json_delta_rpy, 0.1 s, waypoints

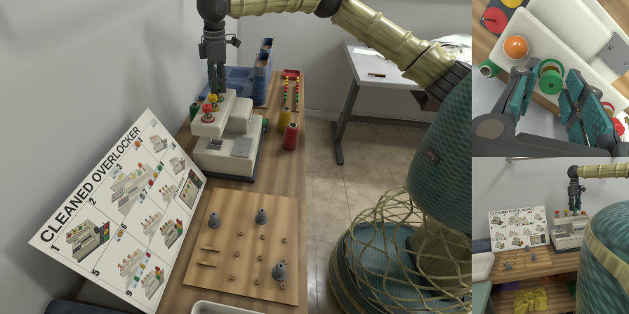R 851 -196 245, -1 0 -100, -25 97 0, 37. Base. Camera 750 582 617, 4 -75 -66, -100 -5 0

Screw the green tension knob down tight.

{"arm": {"position": {"x": 0.0, "y": -0.5, "z": 0.2}, "rotation": {"roll": -0.1, "pitch": -0.1, "yaw": -0.6}, "grip": 0.18}, "base": {"forward": -0.4, "left": 0.0, "turn_left": 0.0}}
